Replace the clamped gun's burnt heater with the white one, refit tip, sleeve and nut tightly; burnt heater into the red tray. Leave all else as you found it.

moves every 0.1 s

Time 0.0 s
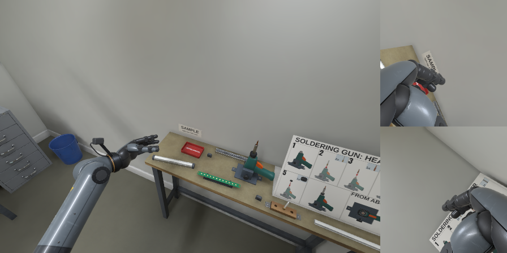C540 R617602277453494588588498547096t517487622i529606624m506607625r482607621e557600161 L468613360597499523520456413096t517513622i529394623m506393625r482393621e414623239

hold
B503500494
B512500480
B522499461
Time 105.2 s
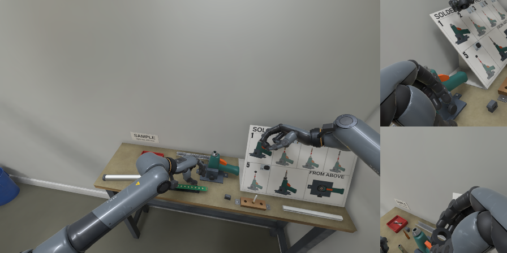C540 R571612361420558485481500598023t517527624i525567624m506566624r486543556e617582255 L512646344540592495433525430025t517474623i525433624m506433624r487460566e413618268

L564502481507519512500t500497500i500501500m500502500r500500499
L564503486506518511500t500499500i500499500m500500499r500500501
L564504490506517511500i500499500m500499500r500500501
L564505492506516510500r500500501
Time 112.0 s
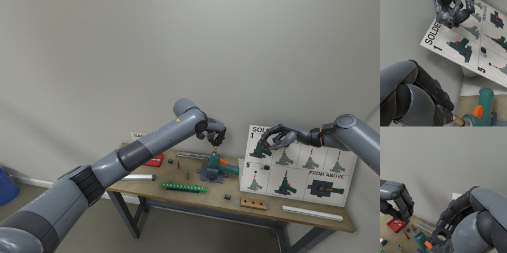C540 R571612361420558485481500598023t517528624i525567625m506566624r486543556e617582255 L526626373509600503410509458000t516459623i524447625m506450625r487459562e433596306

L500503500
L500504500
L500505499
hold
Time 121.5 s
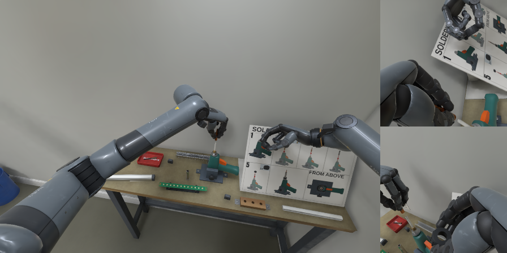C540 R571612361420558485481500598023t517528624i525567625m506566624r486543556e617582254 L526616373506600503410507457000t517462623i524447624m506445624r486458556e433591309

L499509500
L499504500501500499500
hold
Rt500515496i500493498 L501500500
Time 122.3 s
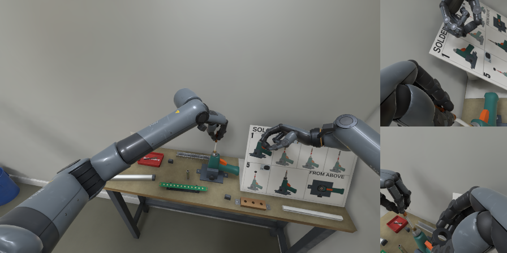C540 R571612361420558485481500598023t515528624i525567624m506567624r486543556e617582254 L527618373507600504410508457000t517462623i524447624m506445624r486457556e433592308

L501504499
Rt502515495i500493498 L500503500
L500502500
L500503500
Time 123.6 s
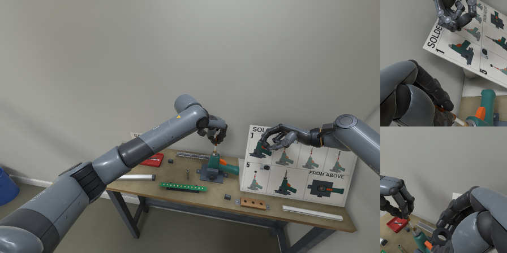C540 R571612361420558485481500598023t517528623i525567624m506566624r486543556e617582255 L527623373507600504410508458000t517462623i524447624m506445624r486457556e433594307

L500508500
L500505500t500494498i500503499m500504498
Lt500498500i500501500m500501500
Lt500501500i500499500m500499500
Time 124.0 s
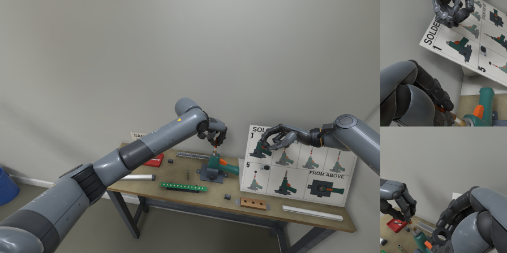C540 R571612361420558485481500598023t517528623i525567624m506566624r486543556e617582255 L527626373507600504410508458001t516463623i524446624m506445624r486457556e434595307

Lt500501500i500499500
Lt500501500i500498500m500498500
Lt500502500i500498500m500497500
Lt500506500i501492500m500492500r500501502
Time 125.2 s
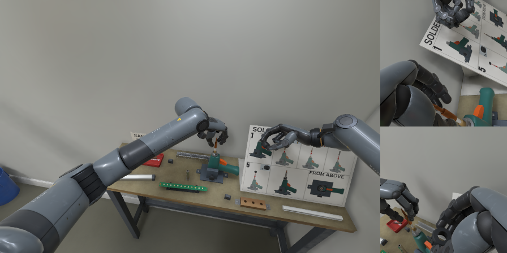C540 R571612361420558485481500598023t517528623i525567624m506566624r486543556e617582254 L527625373507600504410508458022t516473623i525434624m506434625r487460566e434595307

L499475499
L496467499
Rt500515496i500493498 L483472495500499500500
L468486491499497501500t501503500i500498500m500498499e472497494
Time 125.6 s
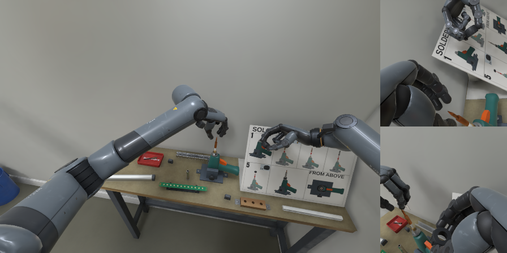C540 R571612361420558485481500598023t517528623i525567624m506566624r486543556e617582254 L524613372507600504410508458022t516473623i525434624m506434625r487460567e430592308

L462511490499496501500m500498499
R498499500 L464534491499496501500m500498500
L470549493499495501500
R501500500 L476554495499495501500
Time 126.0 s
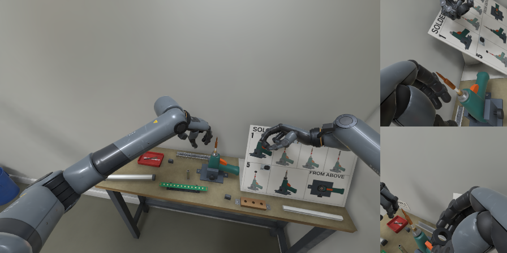C540 R571612361420558485481500598023t516528623i525567624m506566624r486543556e617582255 L509625369506600503413507451027t517475623i525432624m506431624r487460567e419597300

L479556494499495501500
L478555494500495501500
L480549495500496501500
L485541496500497501500
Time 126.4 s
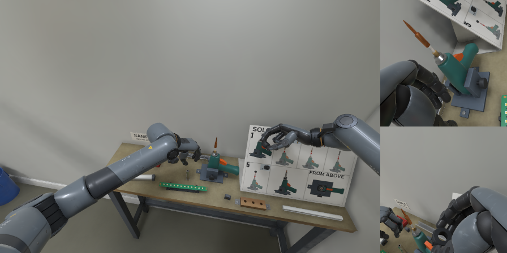C540 R571612361420558485481500598023t516528623i525567624m506566624r486543556e617582255 L500648366504600503416505445027t517475623i525432624m506431624r487460567e413604290

L492531498500498501500
Rt502515497i500494499m499492497 L498521499
L500513500
L500507500
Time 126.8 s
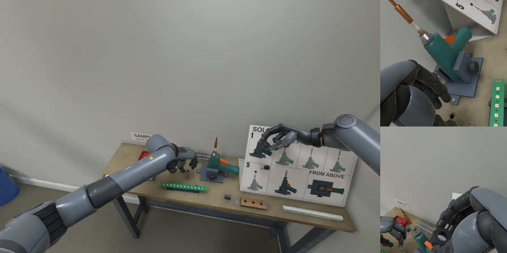C540 R571612361420558485481500598023t516528624i525567624m506566624r486543556e617582254 L498658366503600503417504444028t517475623i525432624m506431624r487460567e414607288

hold
L500501499
hold
hold
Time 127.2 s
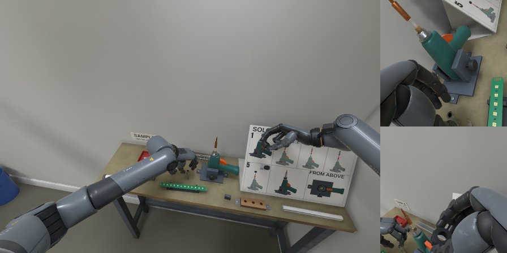C540 R571612361420558485481500598023t516528624i525567624m506566624r486543556e617582254 L498659366503600503417504444028t517475623i525432624m506431624r487460567e414607287

L500503500
L500508501t500498500i500502500m500502500
L499511500i500501500m500501500
L499511500500499500500t500494499i500502499m500503499r500500498
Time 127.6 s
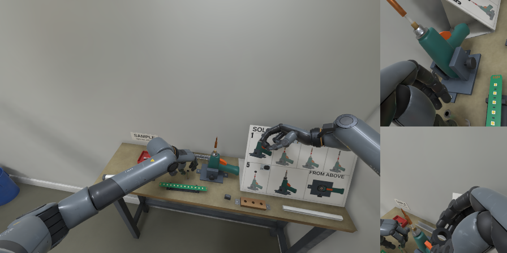C540 R571612361420558485481500598023t516528624i525567624m506566624r486543556e617582254 L498661366503600503417504444026t517475623i525433624m506432624r487460567e415608287

L500508500t500501500i500499500m500499500r500500501
L500505500t500498500i500501500m500501500r500500499
Lt500495499i500503500m500503499r500500498
Lt500492498i500505499m500505499r500500497
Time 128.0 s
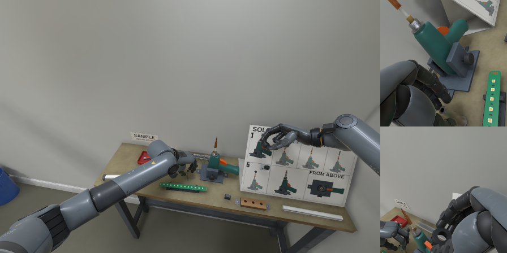C540 R571612361420558485481500598023t516528624i525567624m506566624r486543556e617582254 L497664366503600503418504443020t517471623i525434624m506434624r487460565e415609287

Lt500499501i500502501m500503501r500500502
Lt500501502i500502501m500503501
Lt500501502i500503501m500503501r500500502
Lt500497500i499506500m500505500
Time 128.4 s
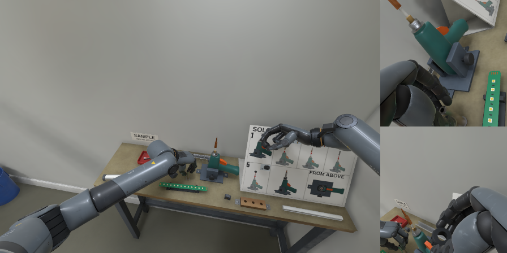C540 R571612361420558485481500598023t516528624i525567624m506566624r486543556e617582254 L497664366503600503418504443014t517469624i525438625m506438625r487460567e415609287

L500500500t500495500i499506500m500505500
Lt500495500i499506500m500505500
Lt500497500i499506500m500505500
Lt500497499i500503499m500501499
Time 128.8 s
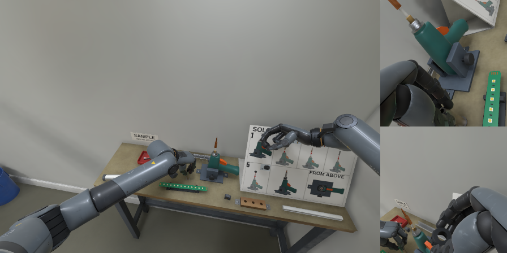C540 R571612361420558485481500598023t516528624i525567624m506566624r486543556e617582255 L497664366503600503418504443006t517466624i524444626m506443625r487460567e415609287

Lt501492497i500503498m500502498r500500498
Lt501488495i500504497m500503497r500500497
Lt501489496m500504498r500500497
Li500506498m500505498r500500497
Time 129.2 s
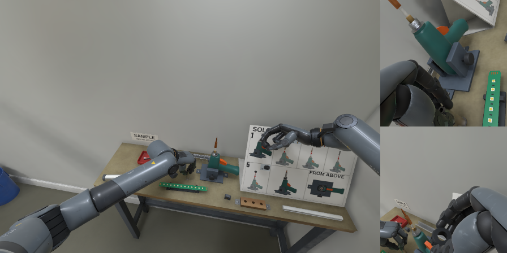C540 R571612361420558485481500598023t516528624i525567624m506566624r486543556e617582254 L497664366503600503418504443004t517464623i524443624m506443624r487460564e415609287

Lt501491498m500506498r500500497
Lr500500497
hold
L500499500t501490497m500505498r500500497
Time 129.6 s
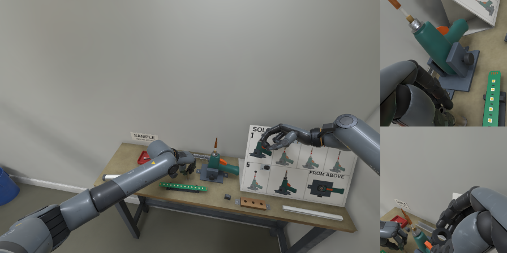C540 R571612361420558485481500598023t516528624i525567624m506566624r486543556e617582254 L497664366503600503418504443004t517465623i524444625m506443624r487460560e415609287

L500496500
L500491500
L500486500r500499499
L500482500
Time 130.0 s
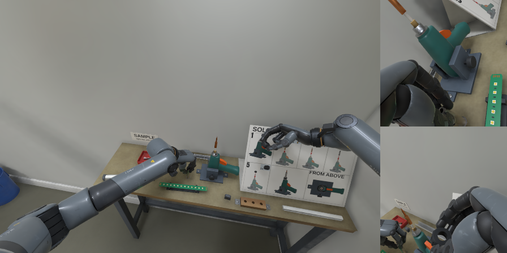C540 R571612361420558485481500598023t516528624i525567624m506566624r486543556e617582254 L498661366503600503418504443004t517465623i524444625m506443625r487459558e415608287

L500478500
L501474500r500499499
L503467500499501500500
L507460501499502500500
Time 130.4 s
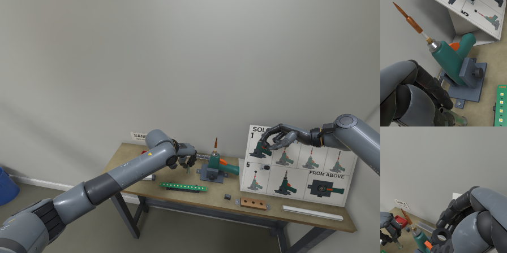C540 R571612361420558485481500598023t516528624i525567624m506566624r486543556e617582254 L498650366503600502417504444004t517465623i524444625m506443625r487458557e413605289

L512453503500503500500
L517447505500503500500
L519444505500504500500
L520443504500505500500
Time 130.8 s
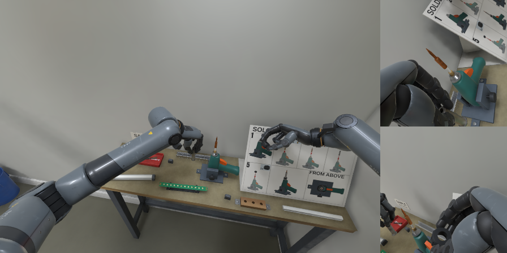C540 R571612361420558485481500598023t516528624i525567624m506566624r486543556e617582254 L505628368503600503415504448004t517465623i524444625m506443625r487458557e416598297

L520443505500504500500
L520444505499504500500
L523446506499504500500
L528451507500504499500
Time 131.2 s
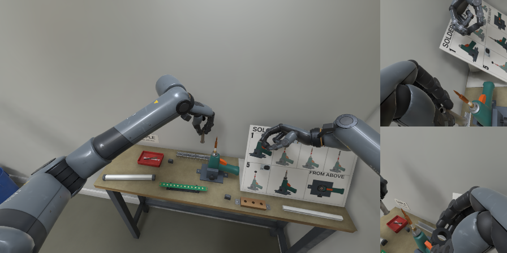C540 R571612361420558485481500598023t516528624i525567624m506566624r486543556e617582254 L514603370503600502412504453004t517465623i524444625m506443625r487458557e424588308

L533471508500504499500
L534492508500503500500
L523507506
L509513503
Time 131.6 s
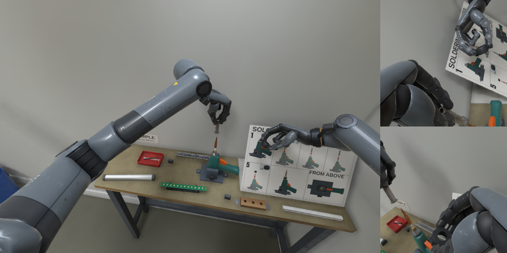C540 R571612361420558485481500598023t516528624i525567624m506566624r486543556e617581254 L526597373503600501410503457004t517465623i524444625m506443625r487458557e435582314

L501512501
R498499500 L498508500
hold
hold
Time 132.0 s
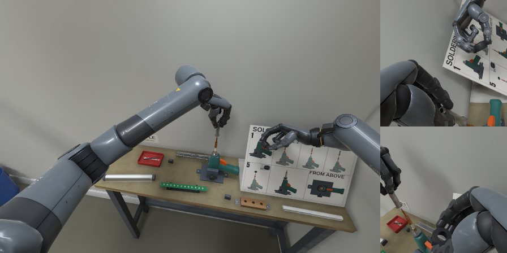C540 R571612361420558485481500598023t516528624i525567624m506566624r486543556e617582255 L527601374504600502410504457004t517465623i524444625m506443625r487458557e436584313

R501500499 L501500500
hold
hold
R500500500 L499502500501501500500
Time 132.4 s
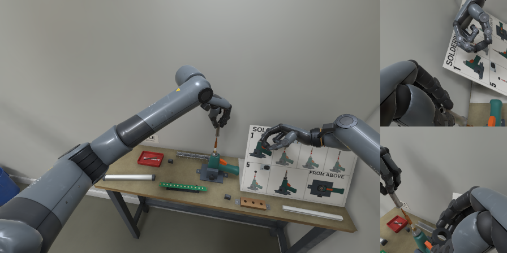C540 R571612361420558485481500598023t516528624i525567624m506566624r486543556e617582254 L527601374504600502410504457004t517465623i524444625m506443625r487458557e436584313

L500506500
L500513500
L500519500
L500521500
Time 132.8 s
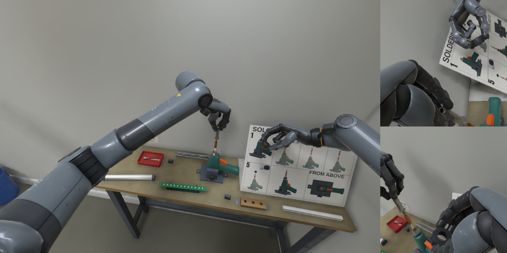C540 R571612361420558485481500598023t516528624i525567624m506566624r486543556e617582254 L527606374504600502409504458004t517465623i524444625m506443625r487458557e435586312

L500519500
L500514499
L500508499
hold
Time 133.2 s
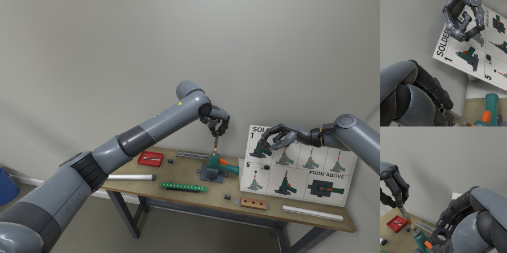C540 R571612361420558485481500598023t516528624i525567624m506566624r486543556e617582254 L527613374504600502409504458004t517465623i524444625m506443625r487458557e435589311

Rt502515496i501493499m499492497 L500501500
hold
hold
L500505500
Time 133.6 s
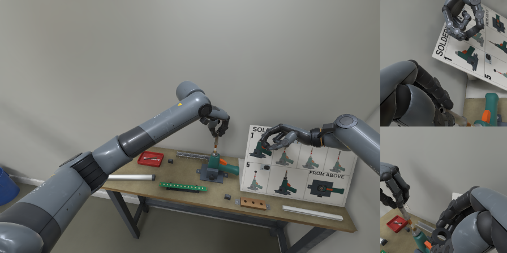C540 R571612361420558485481500598023t517528624i525567625m506566624r486543556e617582254 L527613374504600502409504458004t517465623i524444625m506443625r487458557e435589311

L500511499
L500517499
L500519500
L499519500
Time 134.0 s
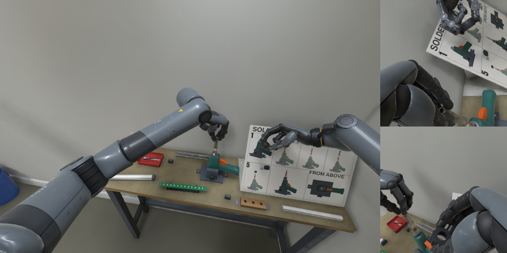C540 R571612361420558485481500598023t517528624i525567625m506566624r486543556e617582254 L527619374504600502409504458004t517465623i524444625m506443625r487458557e435592309

L499517500
L500512500
L500507500t500492498i500504499m500504498r500499500
Lt500497499i500501499m500501499r500499500
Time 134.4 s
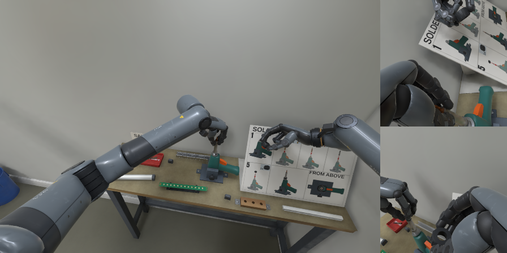C540 R571612361420558485481500598023t517528624i525567625m506566624r486543556e617582254 L527625374504600502409504458005t517465623i524444625m506443625r487458557e435594308

Lt500501500i500499500m500499500r500501500
Lt500501500i500499500m500499500r500501500
Lt500502500i500498500m500498500
Lt500502500i500498500m500498500
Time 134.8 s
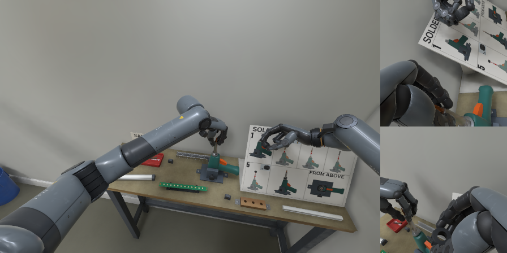C540 R571612361420558485481500598023t517528624i525567625m506566624r486543556e617582254 L527625374504600503409504458009t517467624i525442625m506441625r487458557e435594308

Lt500505500i501493500m500494500r500500502
L500500500t500508500i501490500m500491500r500501505
Lm500492500r500501505
Lr500501506
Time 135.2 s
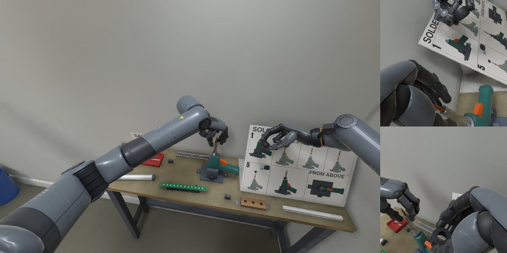C540 R571612361420558485481500598023t517528624i525567625m506566624r486543556e617582254 L527625374504600503409504458026t517474624i525432625m506432625r487459562e435594308

Lr500501505
hold
Lr500500502
hold
L500498500
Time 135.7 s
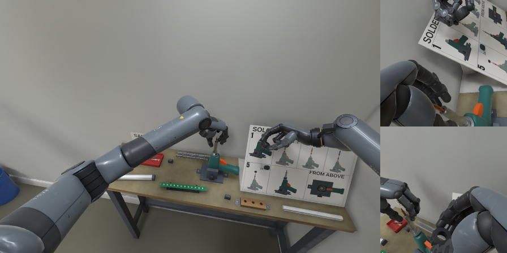C540 R571612361420558485481500598023t517528624i525567625m506566624r486543556e617582254 L527625374504600502409504458027t517475624i525431625m506431625r487460566e435594308

L500493500
L500485500
L499473499
R499499500500500499500 L496465499
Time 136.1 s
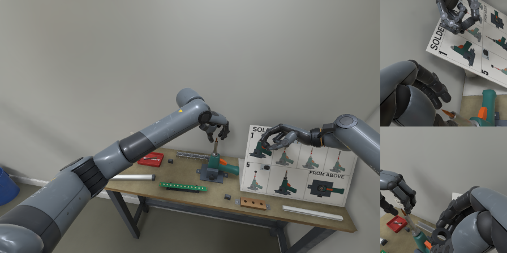C540 R571612361420558485481500598023t517528624i525567625m506566624r486543556e617582254 L527619374504600503409505458028t517475624i525431625m506431625r487460566e435591309

R494498501500500498500 L480470501495498497500e485489502
R488497503501501496500 L463482502490495493500e474496495
R475494507502502491500 L454498504484493489500
R463491511502502487500e501483510 L456511504480491486500
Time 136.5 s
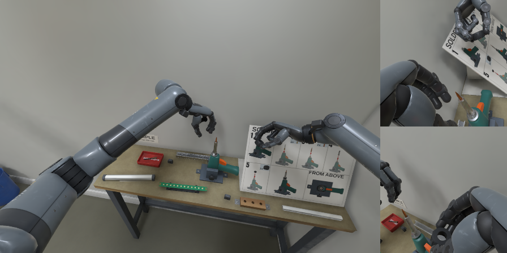C540 R563611363426566487483500598023t517528624i525567625m506566624r486543556e617580256 L512611374516598486414507449028t517475624i525431625m506431625r487460566e426590308

R453488514502503483500 L464519504478490484500
R446487516503504481500t500515496i500493498m499492497 L473522504477490484500
R445489515503504482500 L478523503477490484500
R447493515503504484500 L479523502478490485500
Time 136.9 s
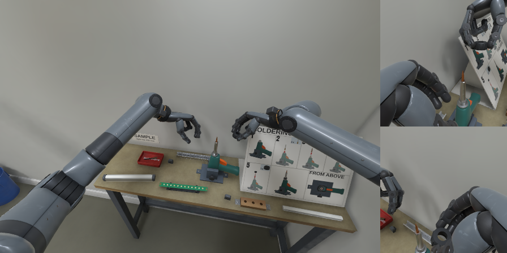C540 R542607370446584493488501599023t516528624i525567624m506566624r486543556e614572266 L501620375542581460425507434028t517475624i525431625m506431625r487460566e421596302

R451499514502503488500 L479522502479490486500
R458505512502502491500 L481520502481491487500
R474513507501501495500 L485516501486494490500
R489520503 L490511500491496493500
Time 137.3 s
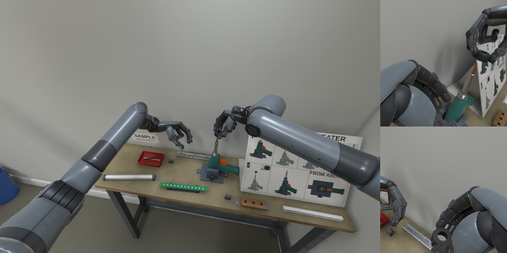C540 R528610374455589495490501600023t516528624i525567624m506566624r486543556e605573277 L495627375560561448434502425028t517475624i525431625m506431625r487460566e422601298

R498521501 L496505500495497496500
R500519499501500500500 L499503500497498498500
R501513499e500503499 L499501500
R500508500
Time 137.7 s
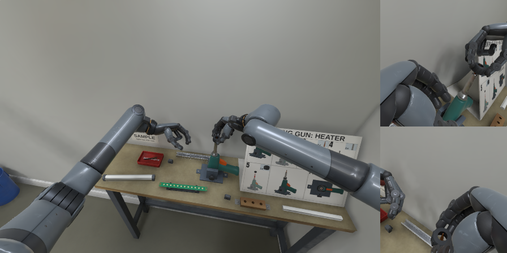C540 R527618374455589496490500600023t516528624i525567624m506566624r486543556e603576277 L494628375563556447435500424028t517475624i525431625m506431625r487460566e421602297

hold
R499501499 L499500499
hold
hold
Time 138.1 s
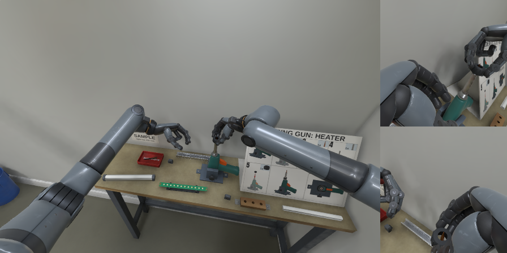C540 R527618374455589496491500600023t516528624i525567624m506566624r486543556e604577277 L493628375563557447435500424028t517475624i525431625m506431625r487460566e421602297

R500500500t502515495i501494498m499492497 L500500500
hold
R500500501500500499500
R501500502501500497500
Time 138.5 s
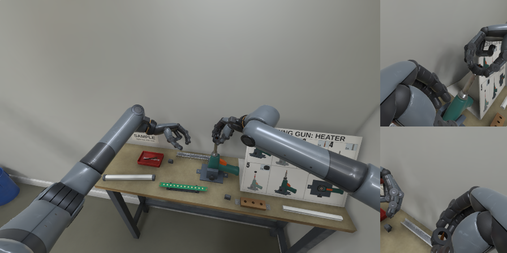C540 R527618375456590496491500600023t517528623i525567624m506566624r486543556e603577277 L493628375563557447435500424028t517475624i525431625m506431625r487460566e421602297

R502500501500500501500 L501500500
R503502500499500509500
R503504500499501514500
R503506500499501516500
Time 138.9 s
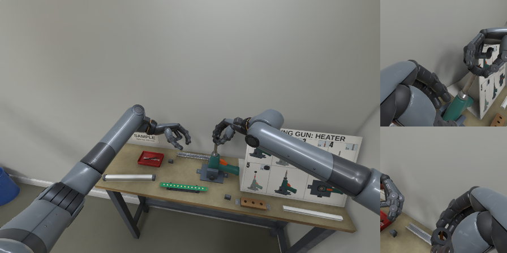C540 R527619375444583496491499600023t517528623i525567624m506566624r486543556e604579275 L494628375563557447435500424028t517475624i525431625m506431625r487460566e421602297

R502505501499500515500
R501506500499500512500
R500505500499500507500
R499504500
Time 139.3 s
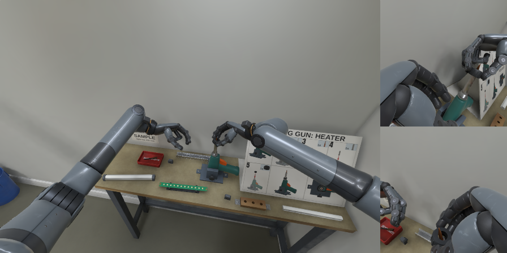C540 R527621375433574494491499600023t517528623i525567624m506566624r486543556e605582273 L494628375563557447435500424028t517475624i525431625m506431625r487460566e421602297

R499502499500500496500
R498500499501500489500
R498498500502500487500
R498499500501500490500
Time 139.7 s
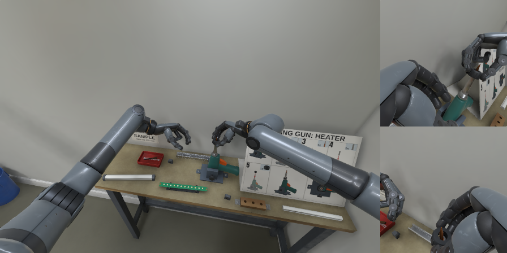C540 R527622375444583496491499600023t517528623i525567624m506566624r486543556e604581274 L494628375563557447435500424028t517475624i525431625m506431625r487460566e421602297

R498500500501500493500
R499502499501500494500
R499502499500500494500
R499502500500500494500
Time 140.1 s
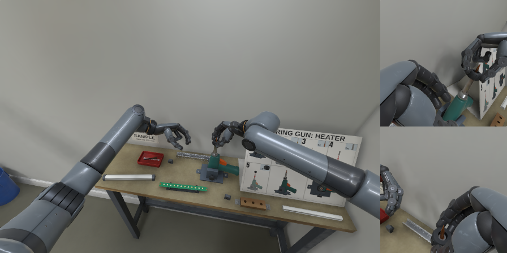C540 R527623375452588496491499600023t517528623i525567624m506566624r486543556e603580276 L493628375563557447435500424028t517475624i525431625m506431625r487460566e421602297

R499501501501500494500
R499502500501500493500
R499501499501500494500
R500500499500500497500
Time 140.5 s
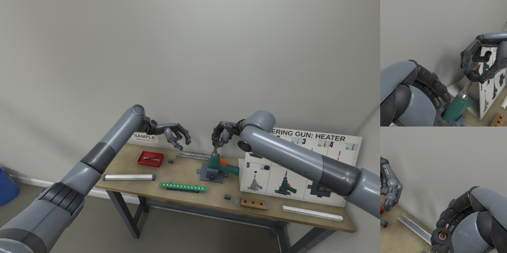C540 R527623375460591497491499600023t517528623i525567624m506566624r486543556e602579277 L494628375563557447435500424028t517475624i525431625m506431625r487460566e421602297

hold
hold
R500506500e500499501
R500514500
